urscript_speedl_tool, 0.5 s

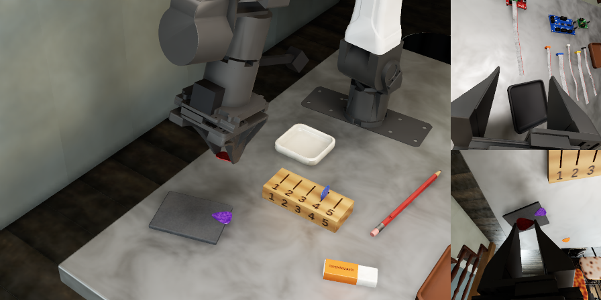R 14 490 618, -20 97 -15, 82 8 -57, 25. L 657 462 231, -74 65 -18, -49 -33 81, 75. Camera 1275, 1 62 78, 100 -2 0

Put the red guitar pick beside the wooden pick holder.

speedl(in_tool([0.081, 0.061, -0.010, -0.04, 0.30, 0.84]), a=5) # right
rq_move(174) # right
speedl(in_tool([0.000, 0.000, 0.000, 0.00, 0.00, 0.00]), a=5) # left
rq_move(0) # left
